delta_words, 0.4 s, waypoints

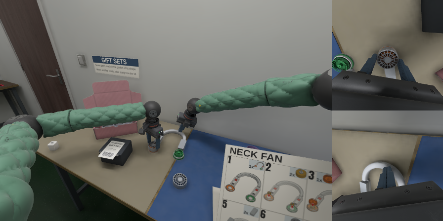R 91 514 726, -31 92 24, 94 33 -6, 0. L -69 513 594, 0 100 0, -73 0 69, 58. Base. Camera 552, 0 46 89, 100 0 0

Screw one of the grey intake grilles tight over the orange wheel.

R left 1 down 6 tipaway 0 open 5 L right 1 down 1 cw 7 close 6 B500500500
